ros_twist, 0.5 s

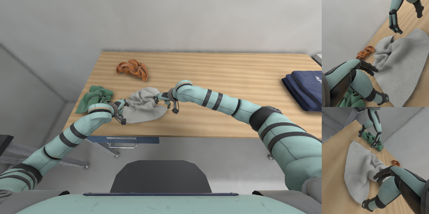R 474 -9 863, 7 0 -100, 50 87 4, 58, tips 11 4 104, 18 74 105, 3 75 105. L 435 197 862, 12 0 -99, -98 17 -12, 59, tips 11 -3 104, 20 -74 108, 2 -75 106. Base. Head 0 53. Camera 105 1 1409, 54 0 -84, 0 -100 0

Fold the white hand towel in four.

right_twist: {linear: {x: -0.004, y: 0.002, z: -0.021}, angular: {x: 0.00, y: 0.05, z: 0.22}}
right_gripper: {position: 0.060}
right_thumb: {thumb_x: 0.002, thumb_y: 0.001, thumb_z: 0.001}
right_index: {index_x: 0.000, index_y: 0.000, index_z: 0.000}
right_middle: {middle_x: 0.000, middle_y: 0.000, middle_z: 0.000}
left_twist: {linear: {x: -0.019, y: -0.001, z: -0.023}, angular: {x: -0.02, y: 0.04, z: 0.05}}
left_gripper: {position: 0.061}
left_thumb: {thumb_x: 0.004, thumb_y: -0.002, thumb_z: 0.000}
left_index: {index_x: -0.001, index_y: 0.002, index_z: 0.001}
left_middle: {middle_x: 0.002, middle_y: -0.001, middle_z: -0.001}
cmd_vel: {linear: {x: 0.000, y: 0.000}, angular: {z: 0.000}}
head: {pan: 0.00, tilt: 0.00}
